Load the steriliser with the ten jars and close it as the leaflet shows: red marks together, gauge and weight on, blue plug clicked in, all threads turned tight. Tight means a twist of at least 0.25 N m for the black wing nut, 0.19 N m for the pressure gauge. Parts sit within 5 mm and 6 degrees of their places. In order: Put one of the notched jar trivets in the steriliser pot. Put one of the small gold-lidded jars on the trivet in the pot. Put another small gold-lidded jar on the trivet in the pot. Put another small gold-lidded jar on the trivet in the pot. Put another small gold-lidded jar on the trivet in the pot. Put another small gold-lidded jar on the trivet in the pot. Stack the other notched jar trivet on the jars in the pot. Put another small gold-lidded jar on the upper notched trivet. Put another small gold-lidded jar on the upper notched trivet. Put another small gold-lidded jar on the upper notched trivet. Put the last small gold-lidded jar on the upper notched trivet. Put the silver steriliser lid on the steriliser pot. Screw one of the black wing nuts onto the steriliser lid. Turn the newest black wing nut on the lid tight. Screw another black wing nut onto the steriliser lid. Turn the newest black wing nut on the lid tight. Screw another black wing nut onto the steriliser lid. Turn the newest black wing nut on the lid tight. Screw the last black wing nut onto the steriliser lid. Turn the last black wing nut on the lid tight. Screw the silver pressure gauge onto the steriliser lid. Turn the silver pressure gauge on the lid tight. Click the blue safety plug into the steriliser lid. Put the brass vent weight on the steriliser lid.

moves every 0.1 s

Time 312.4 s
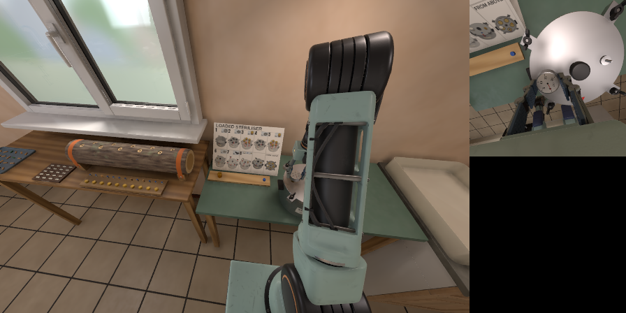C545 R568644365500600499597500476052e532516309

R500501501500555500500
R500501501500555500500
R501501501500555500500
R501501501500556500500e480509508
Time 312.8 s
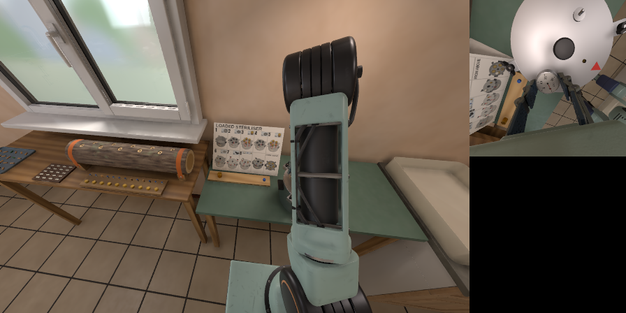C545 R568644365500600500547500412052e525519312

R501501501500555499500
R501501500500555499500
R501501500500556499500
R501501500499555500500
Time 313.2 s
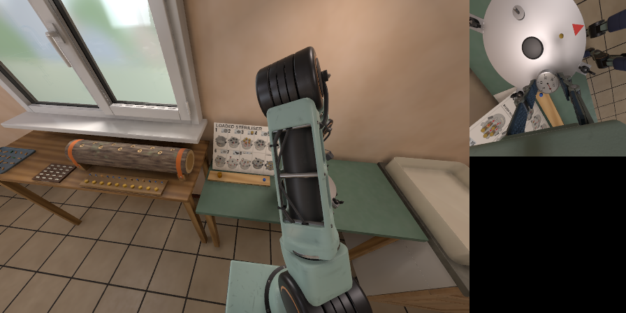C545 R568644365500600500465500406052e517523315

R501501500499554500500
R501501500499554500500e479516509
R500501499499556500500
R500501499499555500500
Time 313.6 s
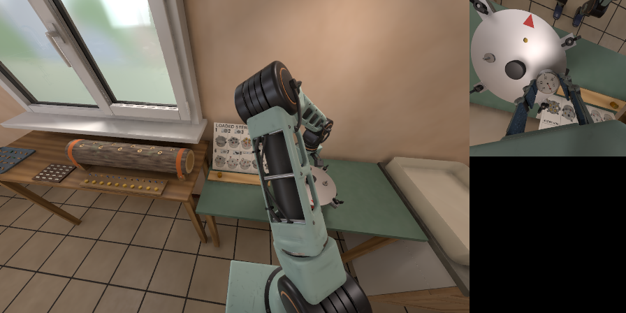C545 R568643365500600501407500464052e508529318

R500501499499554500500
R500501499499555501500
R500501499499555501500e485519509
R500501499499543501500
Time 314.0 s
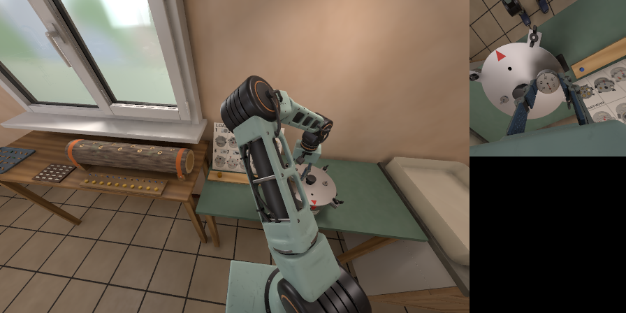C545 R568644365500600500411500545052e501536321

R499501499500520500500
R499501499500505500500
hold
hold
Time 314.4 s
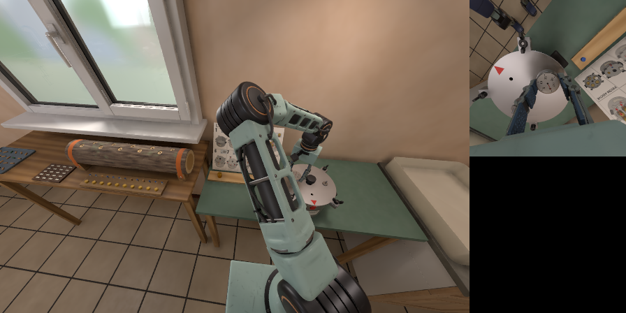C545 R568644365501600500421500561052e500538322

R499501499499499501513
hold
hold
R500500500500500500500
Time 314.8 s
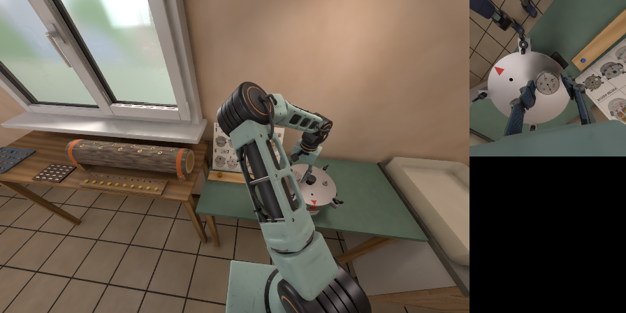C545 R568644365500600500420500561065e500538322

hold
hold
R501500500500487500500
R501500500500465500500
R500500500500450500500
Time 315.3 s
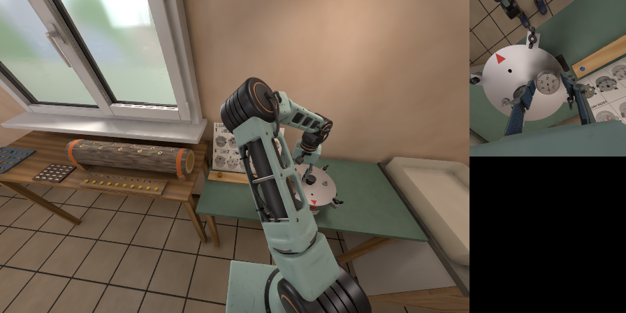C545 R568644365500600499405500530065e502536321

R500499501501445500500
R500499501501444500500e515485493
R500500500500444500500
R500500500500445500500
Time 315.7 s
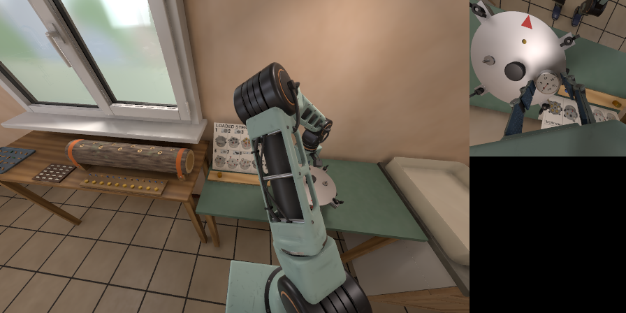C545 R568644365500600500415500448065e509529318

R501499500500445500500
R501499500500445500500
R500500500500445500500
R500500500500445500500e516490494
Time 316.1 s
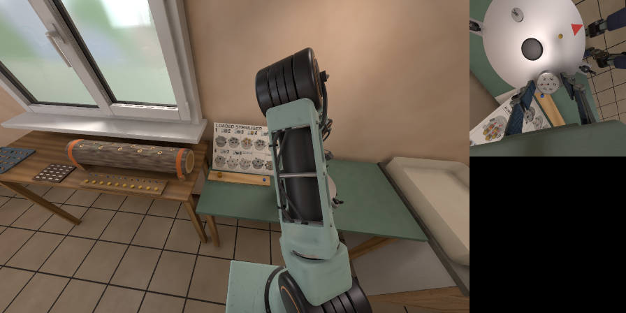C545 R568644365500600500482500402065e517523315

R500500500500446500500
R499500500500445500500
R500500500500445501500
R500500500500445501500
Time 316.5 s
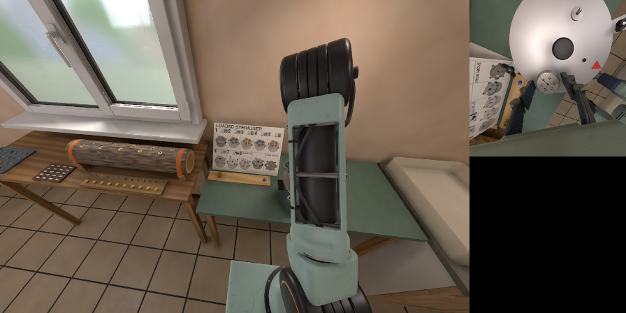C545 R568644365500600500561500421065e525519312

R500500500500446500500
R500499500500445500500e514495494
R500500500500445500500
R500500500500445500500
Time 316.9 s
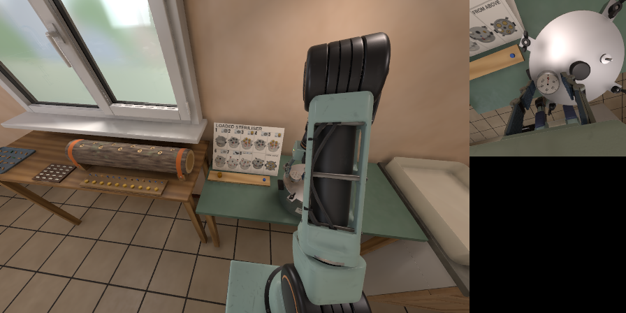C545 R568644365500600500600500493065e532516309

R501500500500445500500
R500500500500445500500
R500500500500445500500
R500500500500446500500
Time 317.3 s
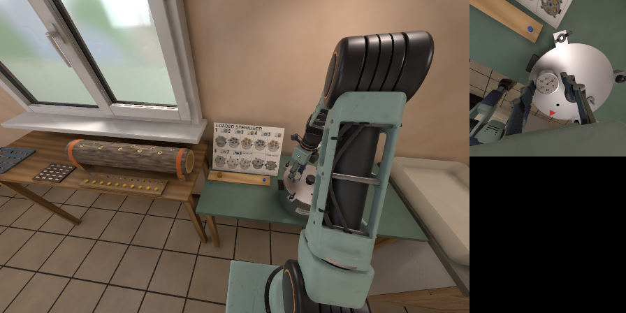C545 R568644365501600500572500570065e540515307

R500500500500446500500e513499496
R500500500500445501500
R500500500500445501500
R501500500500445500500
